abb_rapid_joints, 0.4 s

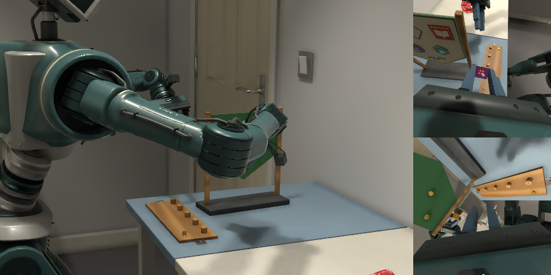R joints 64 58 -70 106 -60 66 -117, 408 -127 158, -15 74 -65, -50 -62 -60, 21. L joints 68 60 -70 120 112 -53 -50, 390 83 200, 1 -79 -62, -99 9 -13, 28. Torso joints 365. Base. Camera -292 -1390 522, 45 87 -20, 89 -46 1
T_ROB_R: MoveAbsJ [64.4,58.3,-69.9,106.4,-59.9,65.8,-116.7], vmax, fine, tool0;
T_ROB_R: g_MoveTo 20.7;
T_ROB_L: MoveAbsJ [67.6,60.0,-69.9,119.9,112.0,-52.8,-50.5], vmax, fine, tool0;
T_ROB_L: g_MoveTo 28.4;
Set_torso [365.1];
Set_base [0.0,0.0,0.0];

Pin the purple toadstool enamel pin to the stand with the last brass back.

T_ROB_R: MoveAbsJ [68.6,59.3,-78.7,123.5,-85.2,72.3,-103.8], vmax, fine, tool0;
T_ROB_L: MoveAbsJ [56.1,54.3,-57.0,96.2,136.1,-58.6,-96.4], vmax, fine, tool0;
T_ROB_L: g_MoveTo 0.2;
Set_base [0.0,0.1,0.0];
